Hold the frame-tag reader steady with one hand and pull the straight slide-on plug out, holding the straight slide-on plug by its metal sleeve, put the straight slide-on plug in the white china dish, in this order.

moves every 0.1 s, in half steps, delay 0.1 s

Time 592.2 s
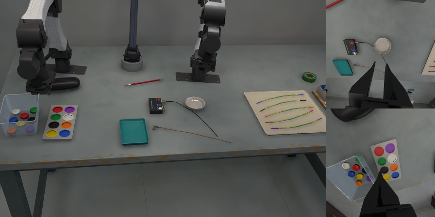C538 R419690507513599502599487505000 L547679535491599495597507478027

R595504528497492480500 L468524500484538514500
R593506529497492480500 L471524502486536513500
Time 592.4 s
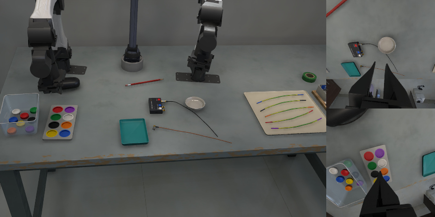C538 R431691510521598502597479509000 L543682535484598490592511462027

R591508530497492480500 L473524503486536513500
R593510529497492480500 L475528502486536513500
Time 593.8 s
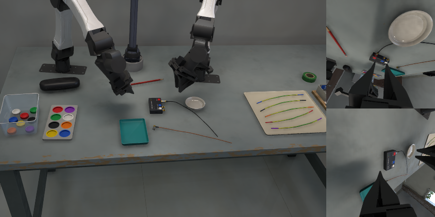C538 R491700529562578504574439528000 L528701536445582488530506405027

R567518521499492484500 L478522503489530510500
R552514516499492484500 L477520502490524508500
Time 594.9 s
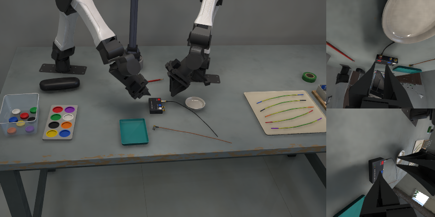C538 R504704532572569508563430533000 L523706536437578493511500401027

R525538506506496498500 L484524497
R517536505 L478532497499502498500
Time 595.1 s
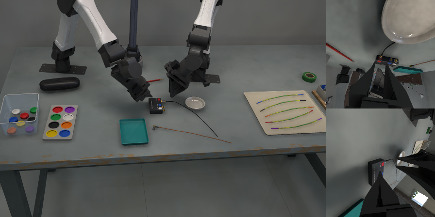C538 R506708532572569510563430533000 L522707536437578494510500400027

R501534504502500506500 L476534498501504497500
R487540505503502514500 L477534500
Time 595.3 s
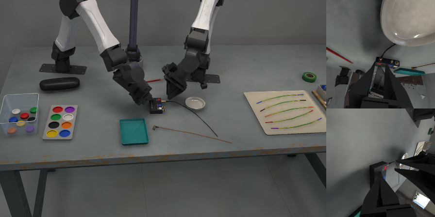C538 R507710533572569511563430533000 L519710535438578494509500400027

R463566511505504526500 L482528498
R440594517507506540500 L487520500499502498500
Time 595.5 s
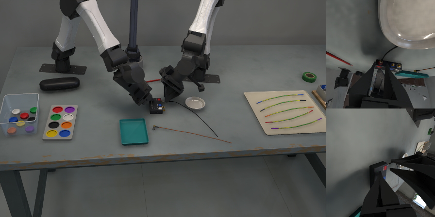C538 R506710532571570510564430533000 L517714535438578495508500400027

R417618524510506552500 L494514500
R395640534513506563500 L496510501500502500500
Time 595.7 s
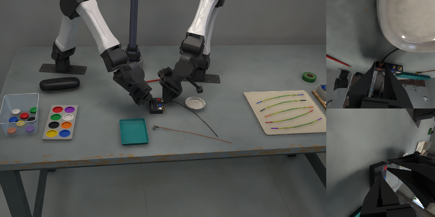C538 R506710532571570510564431532000 L516714535438578495507499400027

R389648539513506568500 L498506501502502499500
hold
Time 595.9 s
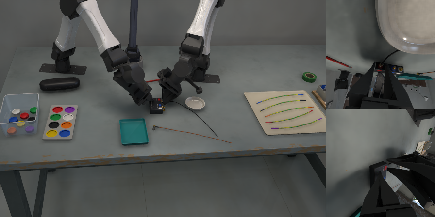C538 R506711533570571510565431533000 L516715535438579496506500400027

R387646535
hold
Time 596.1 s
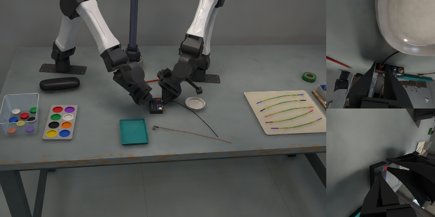C538 R506711532570570510565431532000 L516715535438579496506500400027

L499500498500500500489
R377658541515506573500 L501500497
R358678547516506583500 L501502497
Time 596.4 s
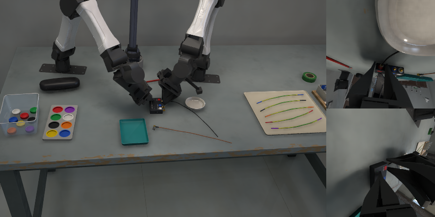C538 R506711532570571510565431532000 L516715535438579496507501400016

R350684550516506588500 L503502497
R350684550
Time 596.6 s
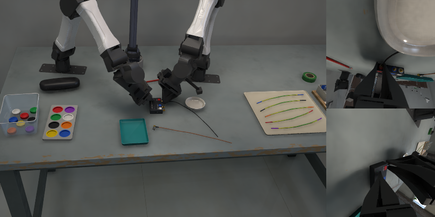C538 R506711532570571510565431532000 L516716535438579497506501400016

R348684549
L501500497501500497484
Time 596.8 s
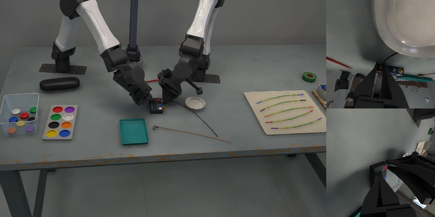C538 R505711532570571510565431532000 L517716535438579496506501400016

hold
hold
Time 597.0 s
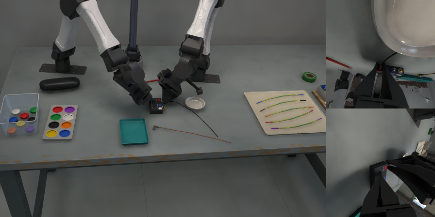C538 R505711533570571510565431532000 L517715535439579497506501400008

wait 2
R332694554516506596500 L515506505502498495500
R305714566519504610500 L537514515505494485500
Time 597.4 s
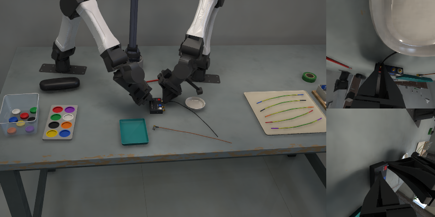C538 R505712533569571510566432532000 L517716535439579497506501400008

R293718570520504614500 L555522523510490475500
R292714570 L571528533514486468500
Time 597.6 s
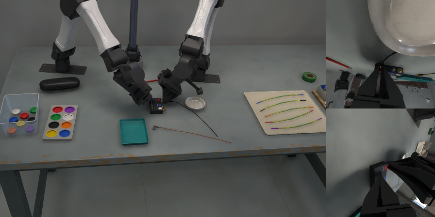C538 R505713533569572511566432532000 L517716535439579496506500400008

R292710570520504612500 L578530534515486465500
R292712570 L573530534515488465500
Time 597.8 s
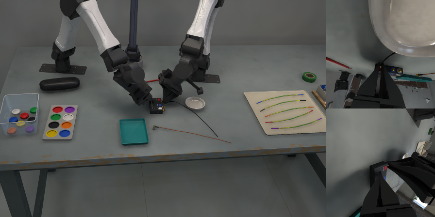C538 R505713533569572511566432532000 L521716535443582495509500400008

R310698564519504603500 L555530536
R338678552515504592500 L549530536
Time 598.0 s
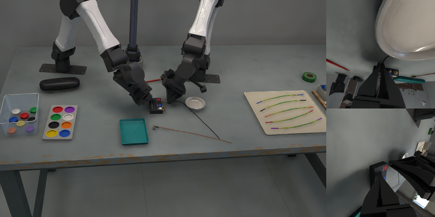C538 R505712533569572511566432532000 L523716535446584494511501401008

R364662541514504578500 L544530535516494478500
R390648532512506566500
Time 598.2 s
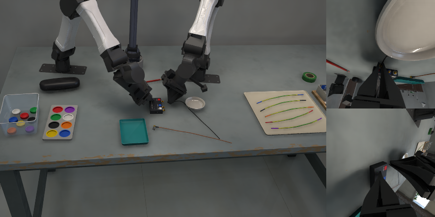C538 R506711532570571511565431532000 L523716535446584494512501401008

R400642530511506562500
R400642529509506562500
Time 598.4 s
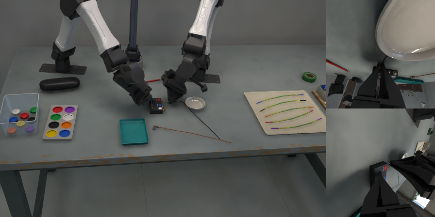C538 R506711532571570511564430532000 L523716535446584494512501401008

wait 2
R416624525508506554500 L532496514511498482500
R433606519507504544500 L530464496507500483500
R447588512506504536500 L549444483504502486500
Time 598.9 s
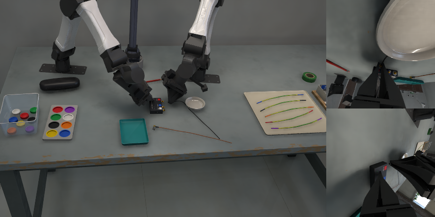C538 R506710532571570511564430532000 L525713535448586497512503401008

R463570511504504528500 L574446476499504485500
R472546505503504520500 L593472487
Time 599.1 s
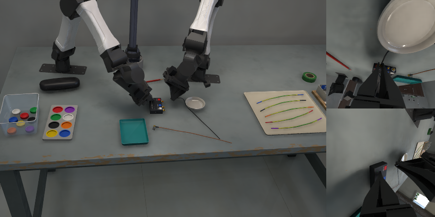C538 R506710533571569511563430532000 L531707533451587498511503401008

R484522503503502514500 L589496499499504490500
R495500504500500506500 L570512505499504492500
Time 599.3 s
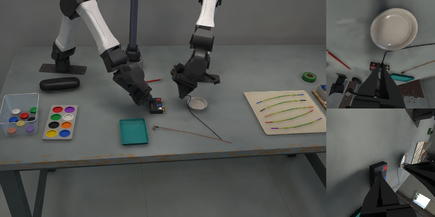C538 R506710533571569512563429532000 L540706533454589497510502401008

R504480499498500501500 L542516506499506492500
R495470504496500499500 L523516505500504494500
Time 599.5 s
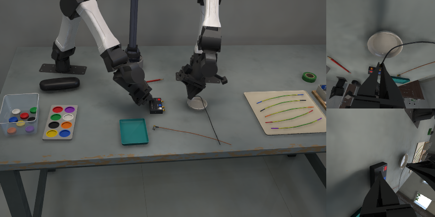C538 R507709533571569512563429531000 L544708533456590498508501400008

R479460512495500498500 L512512504
R461454522 L507506502501502497500
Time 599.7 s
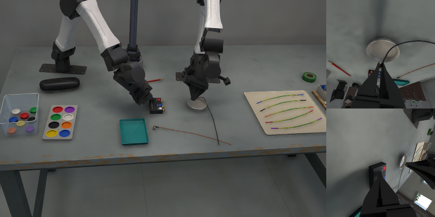C538 R505706534571569512563429532000 L545709533457590498507501400008

R449454530497500499500
R447460529
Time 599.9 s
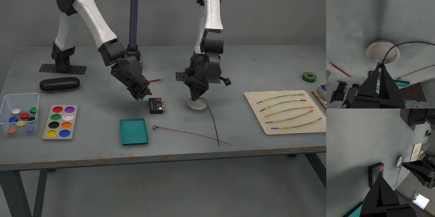C538 R500701537572568511562429533000 L546709534458591499506502400008

R455472524
R472484518
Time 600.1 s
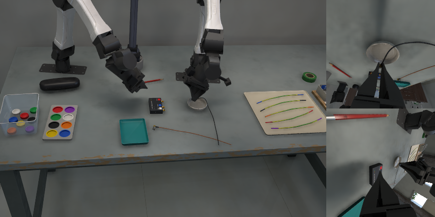C538 R496698539572569511563429533000 L546709534458591499506502400008

hold
hold
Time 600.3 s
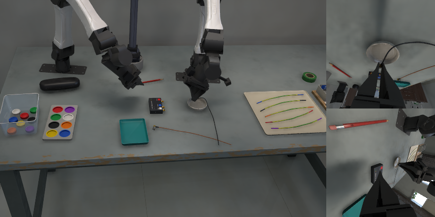C538 R495697540572569511563429533000 L546709534458591499506502400008

hold
L512516498
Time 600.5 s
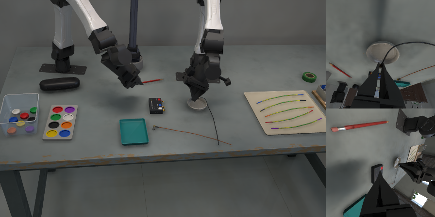C538 R495697540572569511563429533000 L546709533458591499506502400008

L520530497499500498500
L518534498
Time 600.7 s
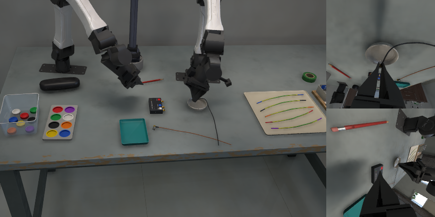C538 R495697540572569511563429533000 L548712533458591499507501400008

L510524499
L504514499
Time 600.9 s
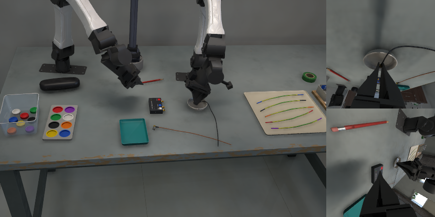C538 R495697540572569511563429533000 L548714533458591498507501400008

hold
hold
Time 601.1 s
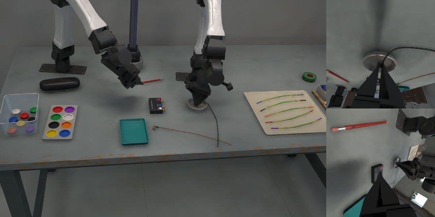C538 R495697540572569511563429533000 L548714533458591498507501400008

hold
L503502501500500500520
hold
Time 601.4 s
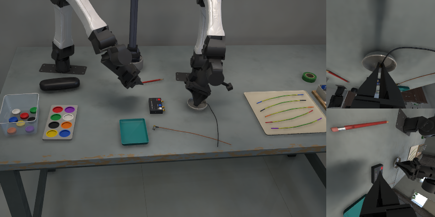C538 R495697540572569511563429533000 L548714533458591498507501400010

hold
hold
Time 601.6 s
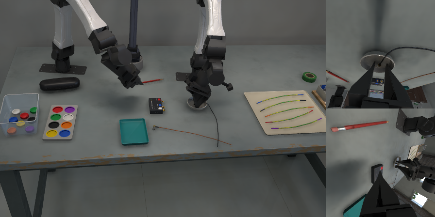C538 R495697540572569511563429533000 L548714532458591498506500400028

L501492504
L502474506
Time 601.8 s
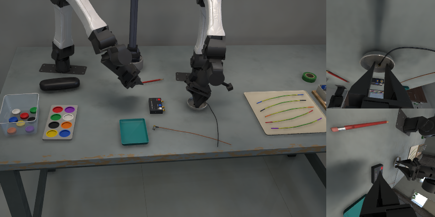C538 R495697540572569511563429533000 L548714533458591498506501400028

L503448501
L503424497
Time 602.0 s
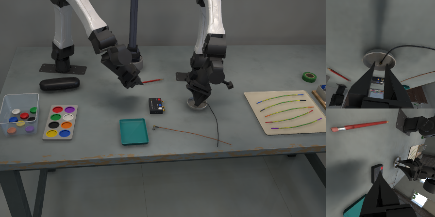C538 R495697540572569511563429533000 L549708533458591499507502400028

L501418497
L499430503
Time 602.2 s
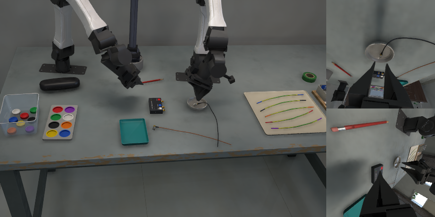C538 R495697540572569511563429533000 L549700533458591498506501400028

L499452504
L501474502
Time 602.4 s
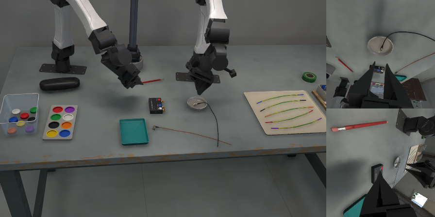C538 R495697540572569511563429533000 L548696533458591499506501400028

hold
hold
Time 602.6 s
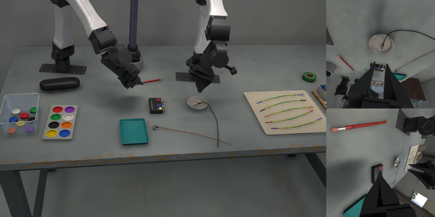C538 R495697540572569511563429533000 L548696534458591499506502400028

hold
hold
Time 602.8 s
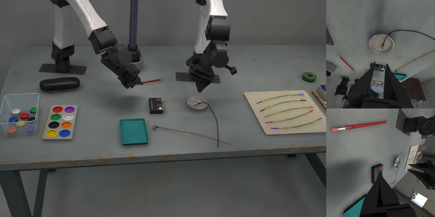C538 R495697540572569511563429533000 L548696534458591499506502400028

hold
hold
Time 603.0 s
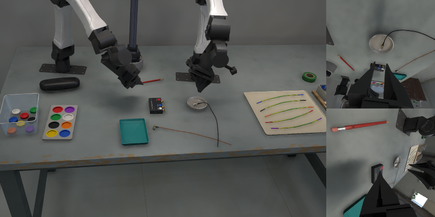C538 R495697540572569511563429533000 L548696533458591499506502400028

hold
hold
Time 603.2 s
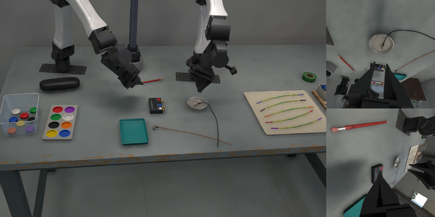C538 R495697540572569511563429533000 L548696533458591499506502400028

hold
hold
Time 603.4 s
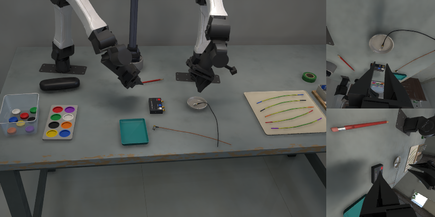C538 R495697540572569511563429533000 L548696533458591499506502400028

done
